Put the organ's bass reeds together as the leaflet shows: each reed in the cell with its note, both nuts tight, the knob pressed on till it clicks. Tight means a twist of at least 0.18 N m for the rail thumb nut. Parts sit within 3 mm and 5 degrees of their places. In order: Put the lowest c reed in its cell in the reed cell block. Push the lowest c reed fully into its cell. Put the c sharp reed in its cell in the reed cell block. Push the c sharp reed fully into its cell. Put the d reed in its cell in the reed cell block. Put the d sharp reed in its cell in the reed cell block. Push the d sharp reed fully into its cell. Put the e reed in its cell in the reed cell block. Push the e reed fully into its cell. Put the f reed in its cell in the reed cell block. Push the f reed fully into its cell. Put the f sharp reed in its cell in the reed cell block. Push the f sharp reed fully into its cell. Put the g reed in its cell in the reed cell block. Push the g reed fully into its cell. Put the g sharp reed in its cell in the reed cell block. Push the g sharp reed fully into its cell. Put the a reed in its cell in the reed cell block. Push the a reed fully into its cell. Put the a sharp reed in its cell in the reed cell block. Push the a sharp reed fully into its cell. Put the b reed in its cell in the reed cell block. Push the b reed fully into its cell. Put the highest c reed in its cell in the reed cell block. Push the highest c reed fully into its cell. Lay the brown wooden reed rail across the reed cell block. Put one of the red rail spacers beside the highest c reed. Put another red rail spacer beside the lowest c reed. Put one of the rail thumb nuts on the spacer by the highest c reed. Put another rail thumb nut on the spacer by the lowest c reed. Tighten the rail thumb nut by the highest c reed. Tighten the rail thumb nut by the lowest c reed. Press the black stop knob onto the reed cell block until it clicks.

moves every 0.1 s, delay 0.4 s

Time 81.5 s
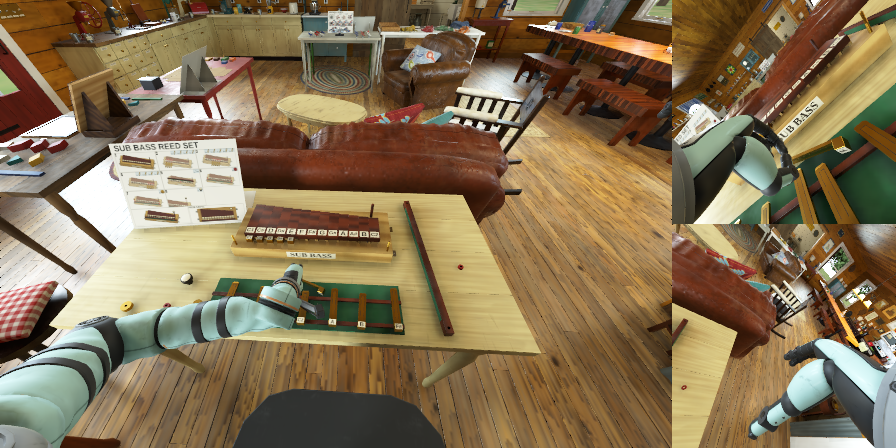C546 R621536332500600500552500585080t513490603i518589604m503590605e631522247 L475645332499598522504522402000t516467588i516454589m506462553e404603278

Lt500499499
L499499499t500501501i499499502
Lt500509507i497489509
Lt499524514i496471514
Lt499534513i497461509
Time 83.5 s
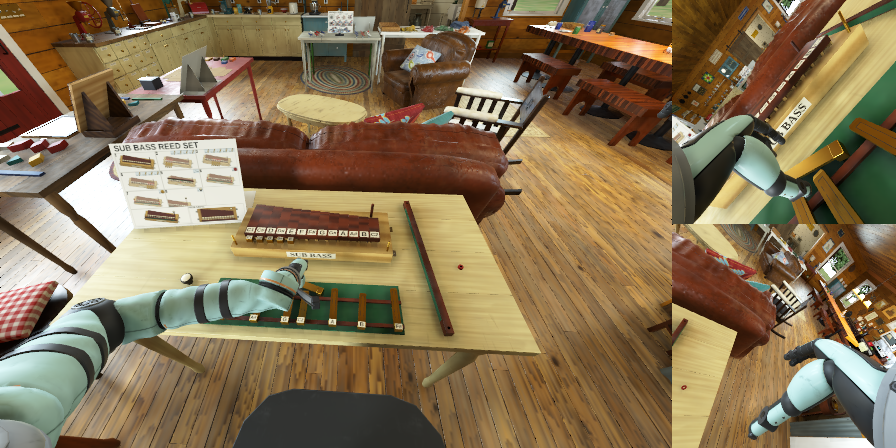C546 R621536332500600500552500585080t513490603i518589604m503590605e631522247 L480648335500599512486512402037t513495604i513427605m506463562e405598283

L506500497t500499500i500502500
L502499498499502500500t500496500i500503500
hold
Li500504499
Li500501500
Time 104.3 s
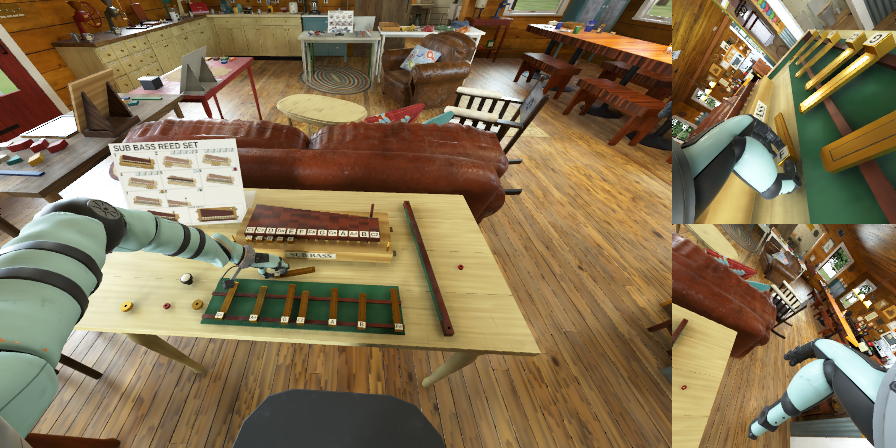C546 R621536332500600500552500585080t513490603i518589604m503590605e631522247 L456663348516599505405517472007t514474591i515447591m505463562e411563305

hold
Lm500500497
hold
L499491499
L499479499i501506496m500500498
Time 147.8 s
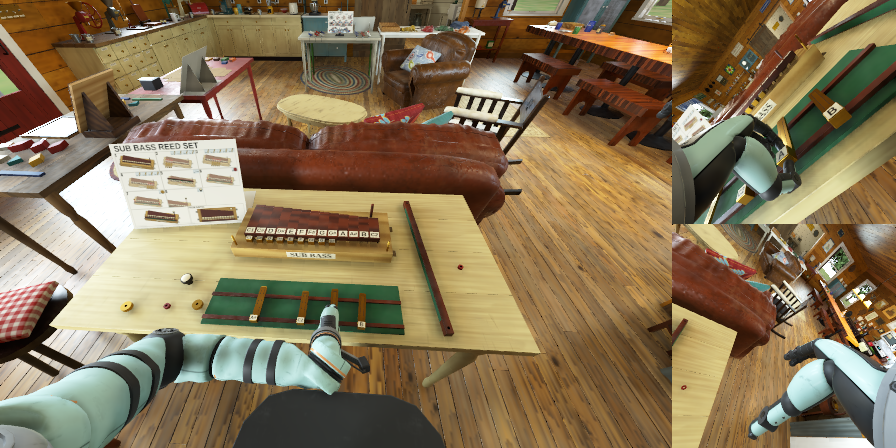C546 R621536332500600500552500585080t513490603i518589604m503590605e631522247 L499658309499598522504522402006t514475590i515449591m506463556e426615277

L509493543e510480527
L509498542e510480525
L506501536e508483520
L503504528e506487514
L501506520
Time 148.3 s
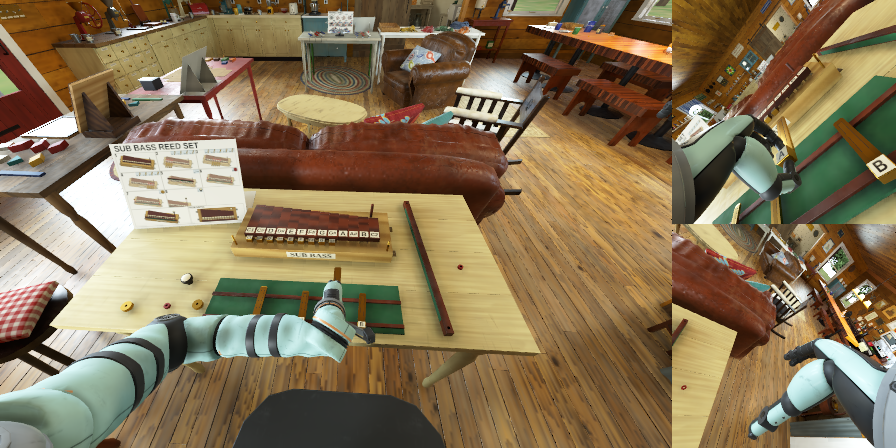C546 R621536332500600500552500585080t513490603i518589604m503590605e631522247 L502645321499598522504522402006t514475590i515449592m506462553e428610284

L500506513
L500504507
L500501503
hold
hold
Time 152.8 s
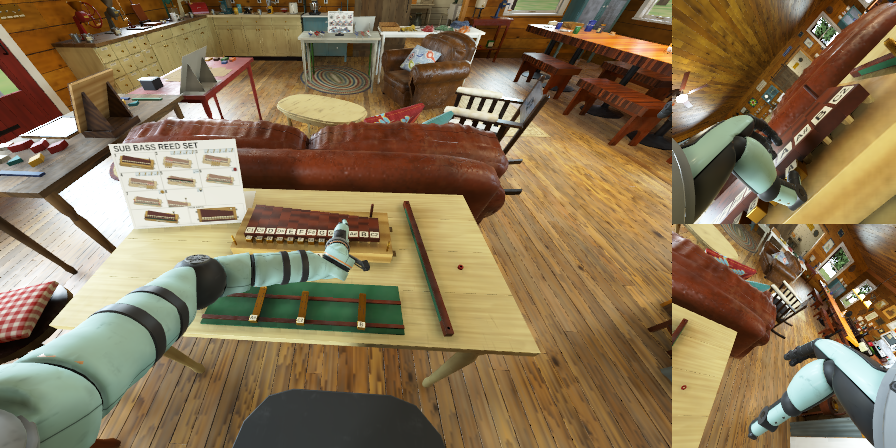C546 R621536332500600500552500585080t513490603i518589604m503590605e631522247 L507646373502587550496550413026t513488591i513435592m506464563e441593302

L495494475i500503500e484505496
L486493465499499500500t499500500i501505500e475507493
L477494459497499500500t500501500i501505500e467510488
L468497461495499500500t500499500i500501500e463508486
L462500466494498500500t500495499i500502499m500500499e461504485
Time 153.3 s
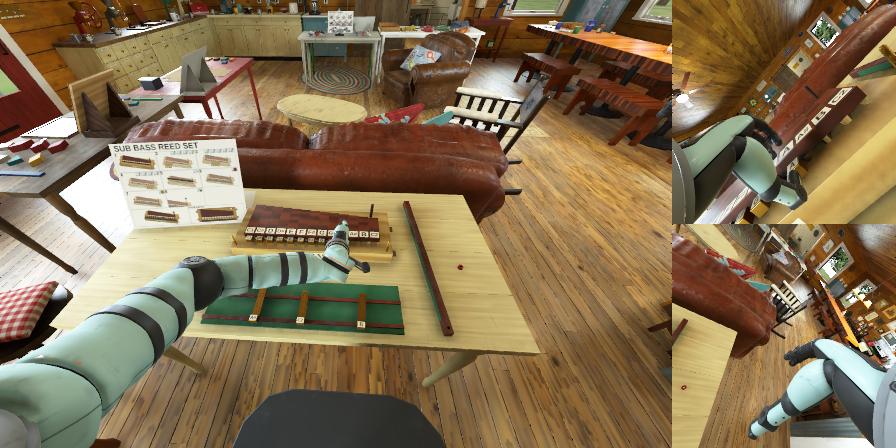C546 R621537332500600500552500585080t513490603i518589604m503590605e631522247 L507645370502587550496550413025t513487591i513435592m506464563e440593301

L459502469494498500500t501495500i500502500m499500500e461501484
L458503470494498501500t501496500e461498483
L458503469494498501500t501497500e462496481
L458502469494497500500t500499500i500501500e463493480
L458502469494497500500t500498499i501504498m501500499e464490479
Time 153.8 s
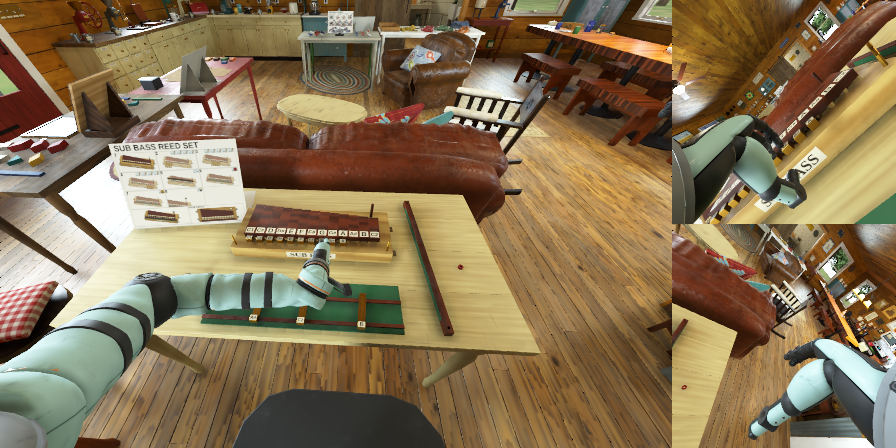C546 R621536332500600500552500585080t513490603i518589604m503590605e631522247 L492644350502590543498543410020t513485590i514440591m506463562e421597295

L458502469494498501500t500501500i500501500m501500500e464487478
L458502469493498500500t500499500i500499500e465484477
L458503469493498500500e467481476
L460505469494498501500e470480476
L464506469495498501500e475481477
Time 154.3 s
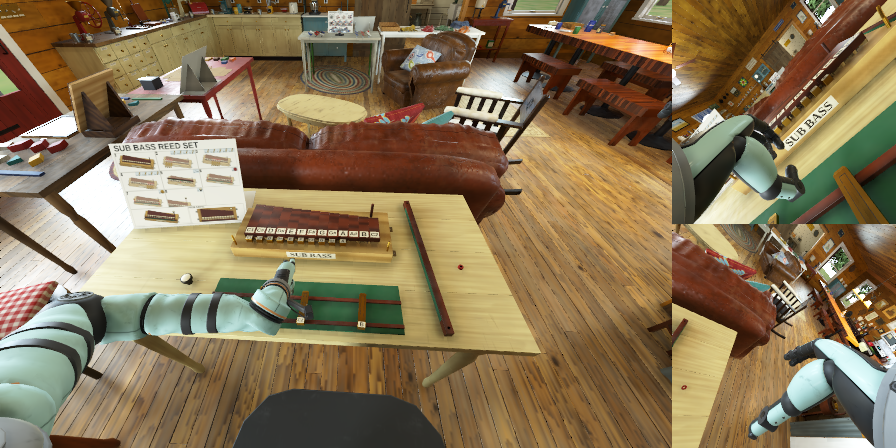C546 R621536332500600500552500585080t513490603i518589604m503590605e631522247 L469646333500594533502533406015t514481590i514443591m505464562e400594284

L475508474497499500500
L487509481498499500500
L494507489
L498503495
hold
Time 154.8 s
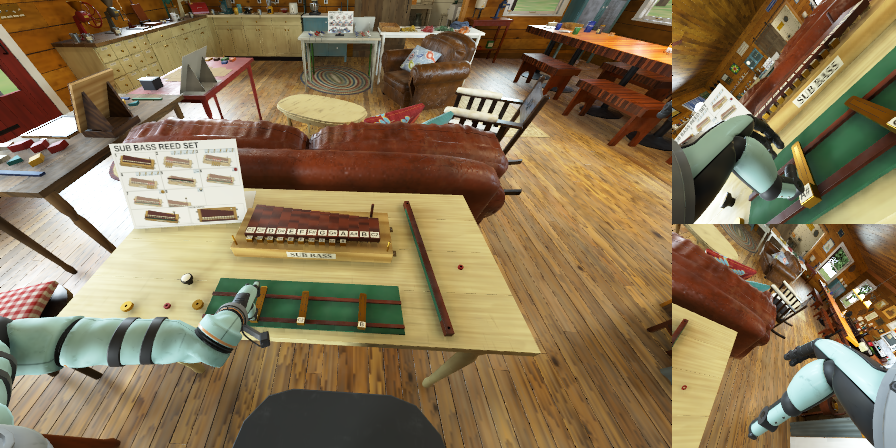C546 R621536332500600500552500585080t513490603i518589604m503590605e631522247 L450648318499597524504524403015t514480590i514441591m506464562e383584270

hold
hold
L500507498500501500500
L501515497
L500517498
L500516498
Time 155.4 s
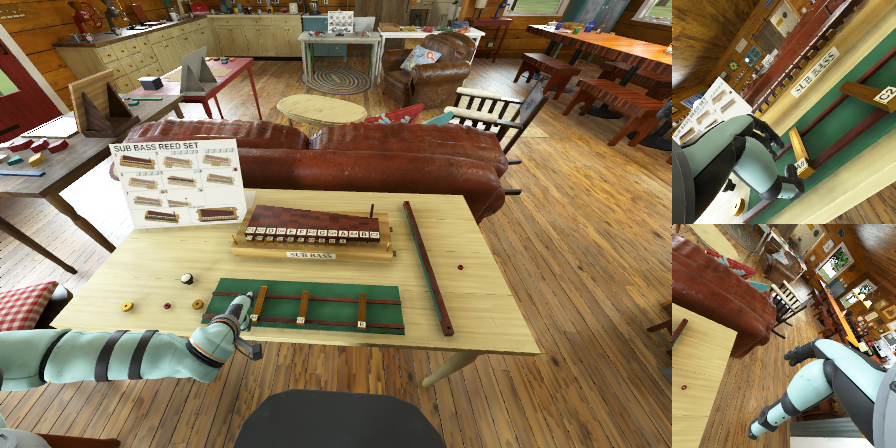C546 R621536332500600500552500585080t513490603i518589604m503590605e631522247 L447652312499598522505522403015t514480590i514441591m506464562e381584266

L500509498
hold
hold
Lt500498500i500503500
Lt500495500i500505500
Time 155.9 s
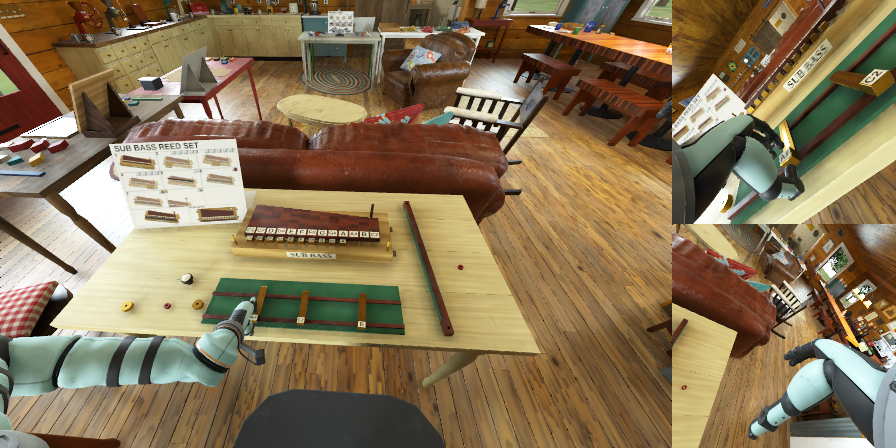C546 R621536332500600500552500585080t513490603i518589604m503590605e631522247 L447659312499598522504522402015t514480590i514441591m506464562e383588266

hold
Lt501497500i501505500
Lt501498500i500501500
Li500499500
Lt500498500
Lt500497500
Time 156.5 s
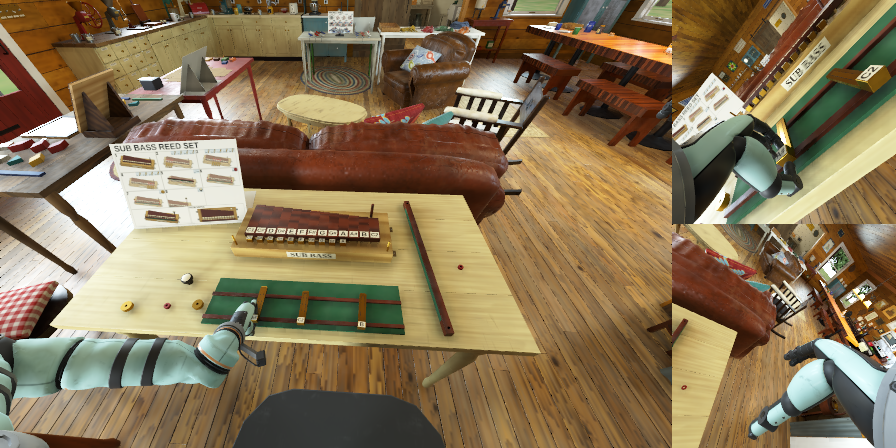C546 R621536332500600500552500585080t513490603i518589604m503590605e631522247 L447660312499598522504522402010t514477590i514445591m506464562e383588266

Lt500497500
Lt500497500
Lt500502500i500501500
Lt500500499i500503499m500500499
Lt500497498i501506498m500500497
Lt500495497
Li501505498m500500497
Lt501495498i501505498m500500497
hold
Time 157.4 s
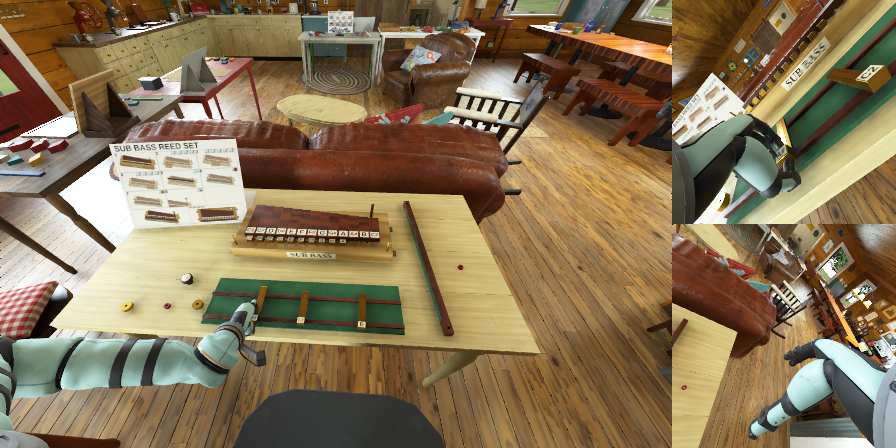C546 R621536332500600500552500585080t513490603i518589604m503590605e631522247 L447660312499598522504522402006t515473591i515445592m506464562e383588266

Lm500500497
Lt501494498
L499497499
L499488499m500500498e497492504
L501477500
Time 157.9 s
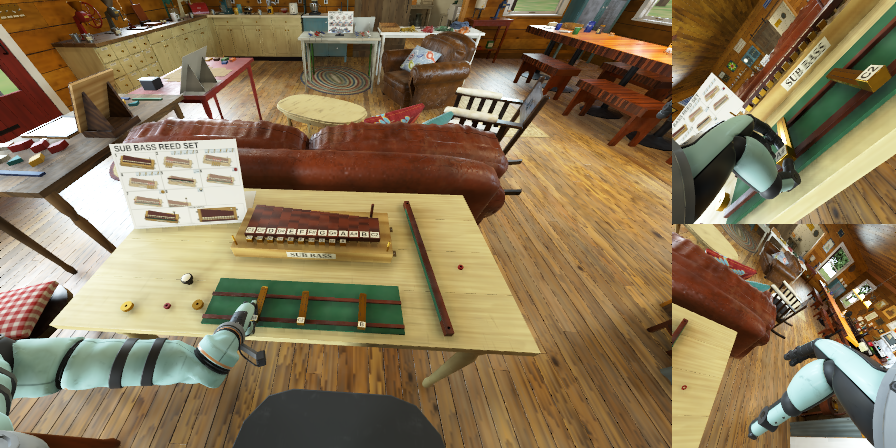C546 R621536332500600500552500585080t513490603i518589604m503590605e631522247 L447660312499598522504522402005t515473590i515447591m506463557e383588266

L509467503
L520463507i501506498m500499498
L533474511e518512520
L543488515e531524526
L547496517e539529526
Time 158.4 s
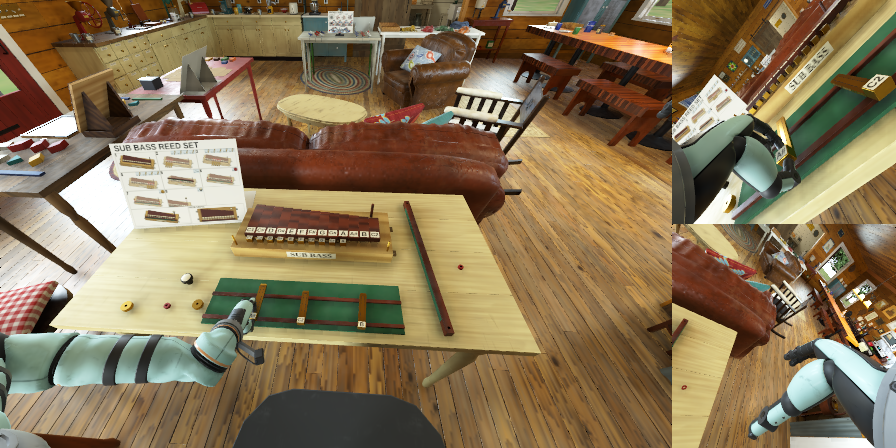C546 R621536332500600500552500585080t513490603i518589604m503590605e631522247 L447655312499598522504522402005t515472590i515447591m506463554e382585266

L548498518e542528523
L548498517e544523521
L548497516501501499500e545518520
L548498516e546514519
L548498517e547510517
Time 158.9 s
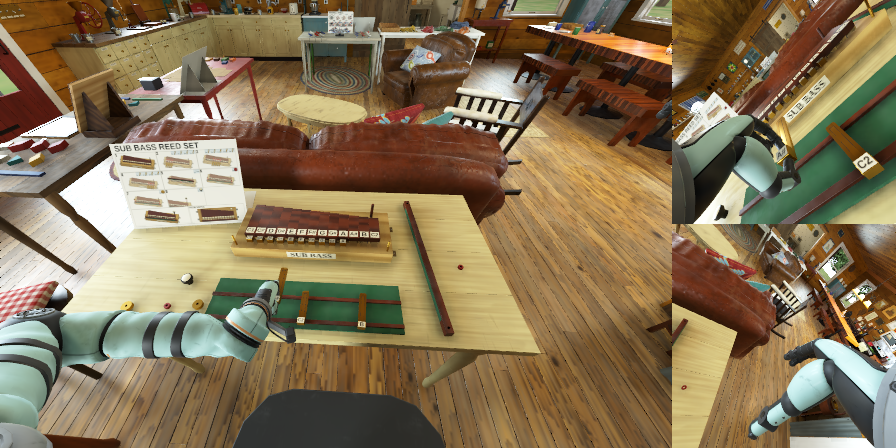C546 R621536332500600500552500585080t513490603i518589604m503590605e631522247 L466645319499598521504521402005t515473591i515447592m506462553e394594277

L547497517e548505516
L546498517e547500515
L540501517e542497513
L532503517e534494510
L519505516e522494508
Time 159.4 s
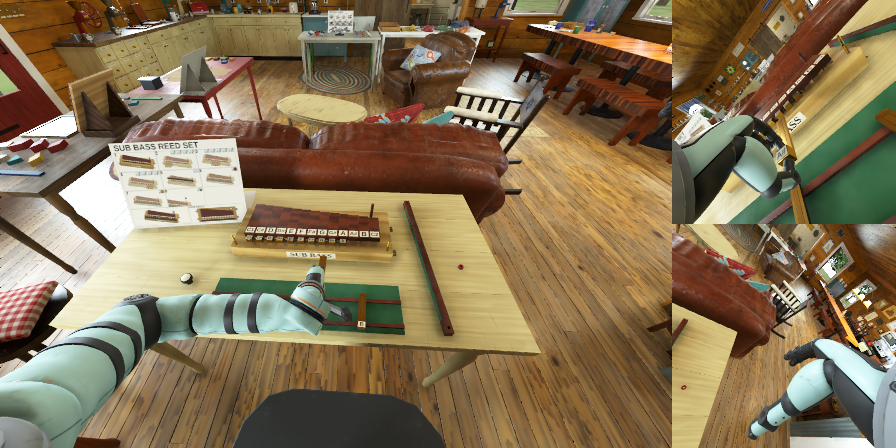C546 R621536332500600500552500585080t513490603i518589604m503590605e631522247 L493644329499598521504522402005t515473591i515447592m506462552e420603288

L508506514
L501505509
L499502504
hold
L499499500
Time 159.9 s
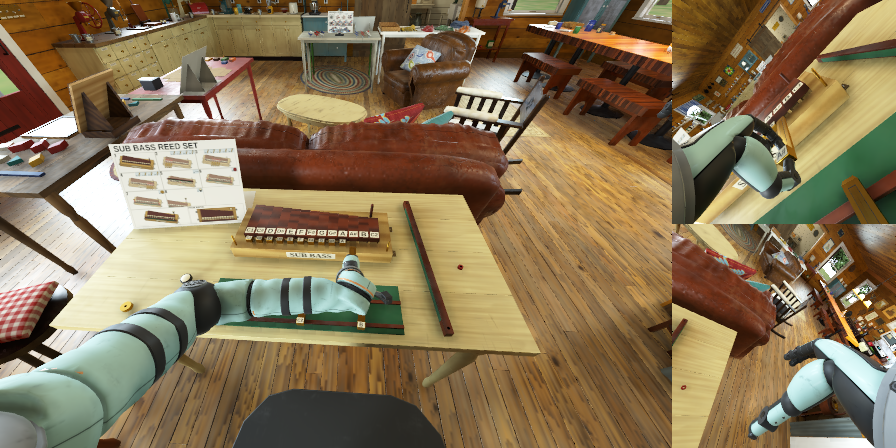C546 R621536332500600500552500585080t513490603i518589604m503590605e631522247 L513646339499598521504521402005t515473591i515447592m506462552e440602295

hold
hold
L499500505498499500500
L499502511496498500500
L499502513497498500500
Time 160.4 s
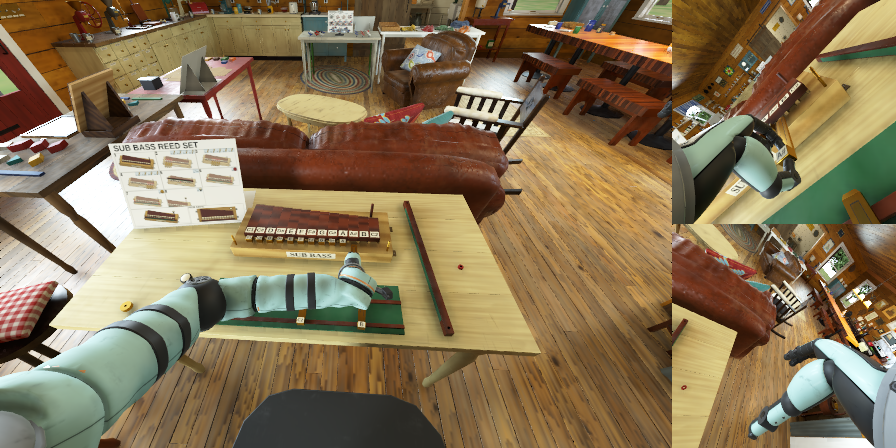C546 R621536332500600500552500585080t513490603i518589604m503590605e631522247 L514648342499598522504522402005t515473591i515447592m506462552e441601295

L499500513
L500499514
L500498517e507490507
L500498522501500500500e509488508
L500498524t501495498i500504498e510489507
